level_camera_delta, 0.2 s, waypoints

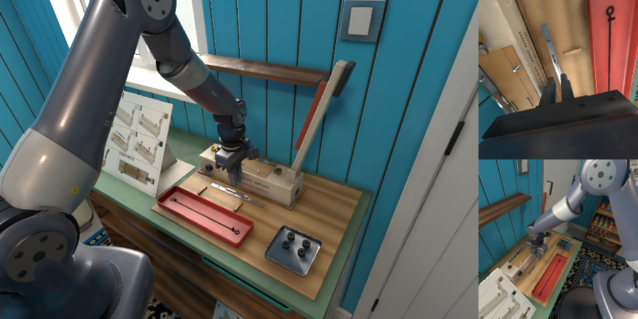R -41 528 623, 0 100 0, -55 0 -83, 13. Base. Camera 600, -3 59 81, 100 6 0

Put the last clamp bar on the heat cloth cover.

R500522500500500500500 B500500500
